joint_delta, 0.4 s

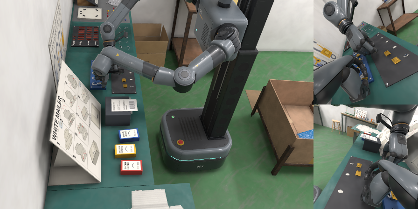R joints 100 32 -126 68 -1 45 115, 563 55 32, -33 3 -94, 28 96 -7, 5, tips 17 31 108, 25 62 109, 6 44 74, -13 40 67. L joints 57 46 -45 74 99 -76 -57, 644 159 37, 0 1 -100, -6 100 1, 1, tips 17 -34 107, 25 -57 109, 6 -45 64, -13 -42 57. Torso joints 547. Camera 687 1324 1040, -20 -69 -69, -98 17 11

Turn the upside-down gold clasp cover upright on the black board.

R485437508460516506523501t500500500i500499500m500500500r500500500 L551415482379474507476499t502493497i500506497m500500500r500500500
